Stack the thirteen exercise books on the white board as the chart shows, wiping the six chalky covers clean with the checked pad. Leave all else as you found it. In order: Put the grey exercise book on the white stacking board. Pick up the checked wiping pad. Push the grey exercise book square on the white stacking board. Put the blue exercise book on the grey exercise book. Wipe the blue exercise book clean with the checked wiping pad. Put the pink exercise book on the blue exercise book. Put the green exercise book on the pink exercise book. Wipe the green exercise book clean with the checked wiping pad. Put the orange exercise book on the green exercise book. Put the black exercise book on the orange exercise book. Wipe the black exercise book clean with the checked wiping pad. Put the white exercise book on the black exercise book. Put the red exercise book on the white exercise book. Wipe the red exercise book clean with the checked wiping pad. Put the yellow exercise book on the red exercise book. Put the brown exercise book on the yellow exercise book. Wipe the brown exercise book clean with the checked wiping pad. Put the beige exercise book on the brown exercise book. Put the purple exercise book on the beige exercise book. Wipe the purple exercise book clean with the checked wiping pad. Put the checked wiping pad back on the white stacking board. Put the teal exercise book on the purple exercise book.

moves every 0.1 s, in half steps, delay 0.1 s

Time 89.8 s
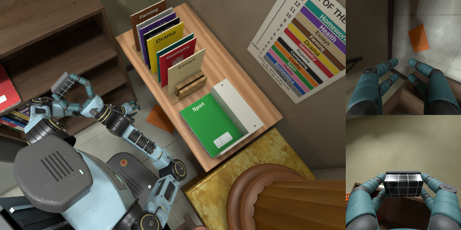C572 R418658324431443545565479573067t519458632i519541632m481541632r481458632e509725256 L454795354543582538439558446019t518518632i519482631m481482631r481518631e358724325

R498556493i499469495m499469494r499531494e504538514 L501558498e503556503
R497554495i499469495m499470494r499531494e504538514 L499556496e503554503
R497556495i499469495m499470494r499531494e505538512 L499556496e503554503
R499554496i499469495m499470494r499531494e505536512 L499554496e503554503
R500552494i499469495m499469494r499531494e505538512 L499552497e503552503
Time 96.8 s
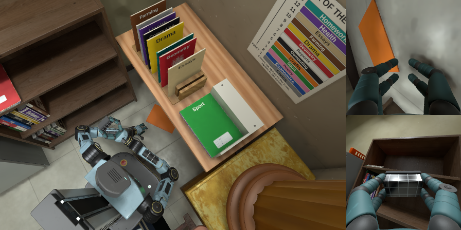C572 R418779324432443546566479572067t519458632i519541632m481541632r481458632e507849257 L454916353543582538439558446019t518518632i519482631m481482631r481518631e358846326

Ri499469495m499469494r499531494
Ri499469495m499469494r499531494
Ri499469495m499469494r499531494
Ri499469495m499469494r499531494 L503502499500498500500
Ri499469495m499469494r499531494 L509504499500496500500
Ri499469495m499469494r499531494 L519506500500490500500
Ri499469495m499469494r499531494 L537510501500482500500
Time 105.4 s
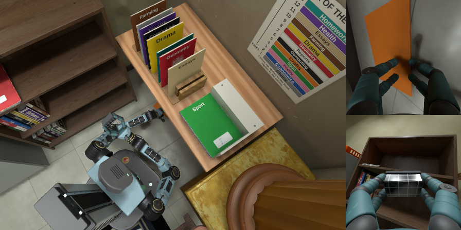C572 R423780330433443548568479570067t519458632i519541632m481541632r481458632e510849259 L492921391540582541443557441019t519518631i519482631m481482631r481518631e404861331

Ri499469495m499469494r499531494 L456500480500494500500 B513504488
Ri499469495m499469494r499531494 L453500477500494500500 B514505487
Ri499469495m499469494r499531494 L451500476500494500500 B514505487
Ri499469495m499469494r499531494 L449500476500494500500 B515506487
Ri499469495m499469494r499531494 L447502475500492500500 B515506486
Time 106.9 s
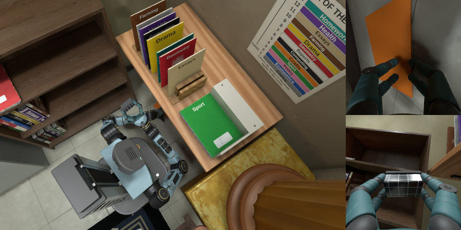C572 R448780353441443557578479559067t519458632i519541632m481541632r481458632e523849270 L492921391541582541443557442019t519518631i519482631m481482631r481518631e397863349

Ri499469495m499469494r499531494 L451500476499492502500 B514505487
Ri499469495m499469494r499531494 L452500479 B513505488
Ri499469495m499469494r499531494 L456502480502494501500 B512505489
Ri499469495m499469494r499531494 L460500481500494500500 B511504490
Ri499469495m499469494r499531494 L464500482500494500500 B511503491
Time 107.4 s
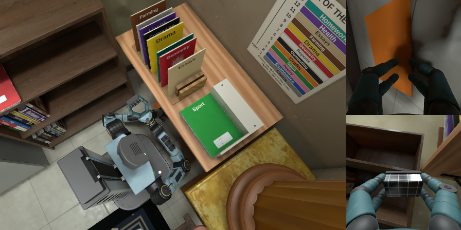C572 R456780359444443560580479556067t519458632i519541632m481541632r481458632e528849273 L492921391540582540442557441019t519518631i519482631m481482631r481518631e396861355

Ri499469495m499469494r499531494 L467502484 B510503492
Ri499469495m499469494r499531494 L471502485500496500500 B508502493
Ri499469495m499469494r499531494 L474502488 B506502494
Ri499469495m499469494r499531494 L478502489500496500500 B505501496
Ri499469495m499469494r499531494 L483502493 B504501497
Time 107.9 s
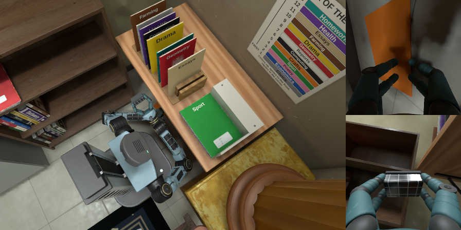C572 R461779362446443562582479553067t519458632i519541632m481541632r481458632e531849274 L492920391540582541443557441019t519518631i519482631m481482631r481518631e396859358

Ri499469495m499469494r499531494 L487502494 B503500498
Ri499469495m499469494r499531494
Ri499469495m499469494r499531494
Ri499469495m499469494r499531494 L498498499
Ri499469495m499469494r499531494
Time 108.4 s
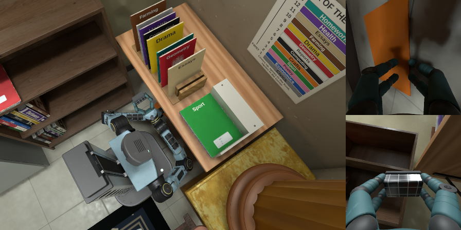C572 R463780363446443562582479552067t519458632i519541632m481541632r481458632e532848275 L491921390540582541443557441019t519518631i519482631m481482631r481518631e395858359

Ri499469495m499469494r499531494
Ri499469495m499469494r499531494
Ri499469495m499469494r499531494
Ri499469495m499469494r499531494
Ri499469495m499469494r499531494
Ri499469495m499469494r499531494
Ri499469495m499469494r499531494
Ri499469494m499469494r499531494
Ri499469494m499469494r499531494
Ri499469495m499469494r499531494
Ri499469495m499469494r499531494 L499504497500498500500
Ri499469495m499469494r499531494 L497512495500494500500
Ri499469495m499469494r499531494 L496520492499490502500
Ri499469495m499469494r499531494 L500526494499486502500
Ri499469495m499469494r499531494 L504522499499488502500
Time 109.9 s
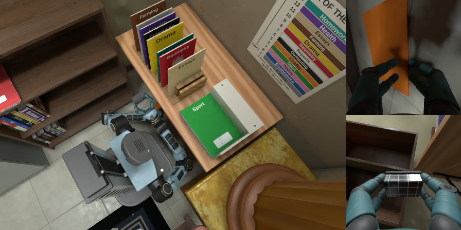C572 R463780363446443562582479552067t519458632i519541632m481541632r481458632e532849275 L490922390539582541444557439019t519518631i519482631m481482631r481518631e395859357

Ri499469495m499469494r499531494 L509516505
Ri499469494m499469494r499531494 L513506512
Ri499469494m499469494r499531494 L516502522
Ri499469495m499469494r499531494 L521500527499502502500
Ri499469495m499469494r499531494 L523500534497506503500t500501500
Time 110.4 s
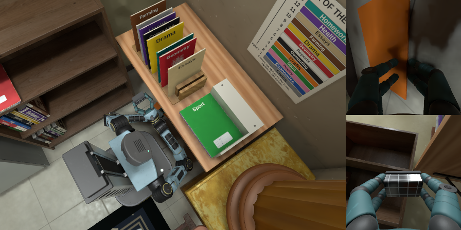C572 R463780363446443562582479552067t519458632i519541632m481541632r481458632e532849275 L492925392536583543447556436019t519517631i519482631m481482631r481517631e400862356

Ri499469495m499469494r499531494 L527500540497508503500
Ri498469494m499469494r499531494 L530500547497510503500r500501500
Ri498469494m499469494r499531494 L534500552494510505500
Ri498469495m499469494r499531494 L539502556494512505500
Ri498469495m499469494r499531494 L541500559494512506500t500501500
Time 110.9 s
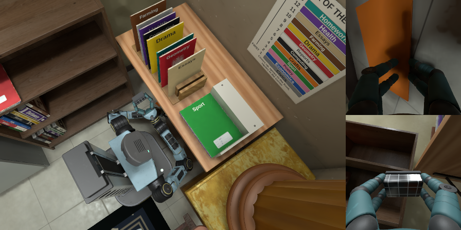C572 R463780363446443562583479552067t519458632i519541632m481541632r481458632e531849275 L498925399536585539442553438019t519518631i519482631m481482631r481518631e405862362

Ri498469495m499469494r499531494 L543502557494512506500
Ri498469494m499469494r499531494 L545502558494512506500t500502500
Ri498469494m499469494r499531494 L546502556494512505500
Ri498469495m499469494r499531494 L546502556496514505500
Ri498469495m499469494r499531494 L548502555496514505500r500501501
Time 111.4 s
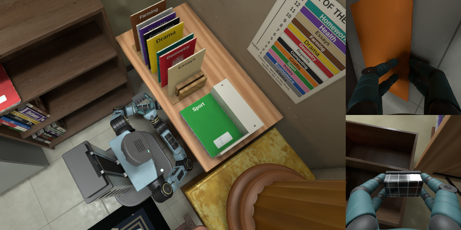C572 R463780363446443562583479552067t519458632i519541632m481541632r481458632e531849275 L507925411534589531434546441020t519518630i519482631m481482631r481518631e418861371

Ri498469495m499469494r499531494 L548502555496514507500t500499500i500504499m500503499r500498500
Ri498469494m499469494r499531494 L551502551496512507500t500496499i500509497m500508498r500492498
Ri498469494m499469494r499531494 L550502549496512507500
Ri498469495m499469494r499531494 L549500546496512505500t500496499i500507498m500506498
Ri498469495m499469494r499531494 L544498541496510505500t500498500i500503499m500503499
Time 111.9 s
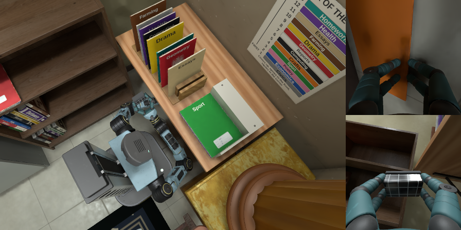C572 R463780363446443562583479552067t519458632i519541632m481541632r481458632e531849275 L517926422532591525427541445009t519515629i519489629m481488629r481513629e434858375

Ri498469495m499469494r499531494 L538496533497508503500i500500501m500500501r500499500
Ri498469494m499469494r499531494 L528496525499506504500t500501501i500495501m500496501r500503501
Ri498469494m499469494r499531494 L520498517499506502500i500497501m500498501r500502501
Ri498469495m499469494r499531494 L512498510i500498501m500498501r500502501
Ri498469495m499469494r499531494
